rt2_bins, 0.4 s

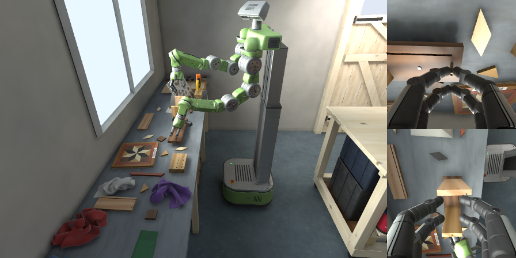R 573 107 1116, 0 0 -100, -100 1 0, 26, tips 18 -21 147, 18 22 147, -18 21 147, -18 -21 146. L 574 376 900, 37 0 -93, 1 100 0, 1, tips 19 9 147, 18 -9 147, -18 -6 146, -18 7 146. Base. Camera 265 1667 1729, 11 -85 -51, -99 -11 -5

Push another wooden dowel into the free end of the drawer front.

0 128 128 128 128 128 128 202 128 128 128 128 128 128 128 128 128 128 128 128 128 128 124 128 128 128 255 128 128 128 128 128 128 128 128 128 128 128 128 128 128 128
